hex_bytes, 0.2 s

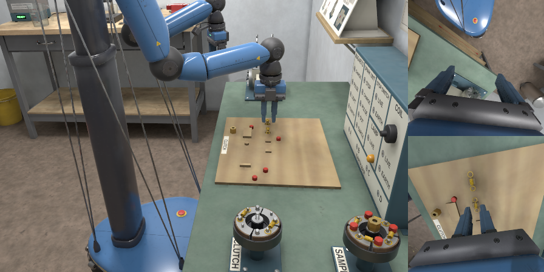R 185 530 1066, -1 100 0, 99 1 -11, 21. L 31 439 1409, 0 100 0, -30 0 95, 94. Base. Camera 593, -2 48 88, 100 5 0

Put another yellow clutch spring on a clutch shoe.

81380282D8037F57F5C71800800800800800800000800800800
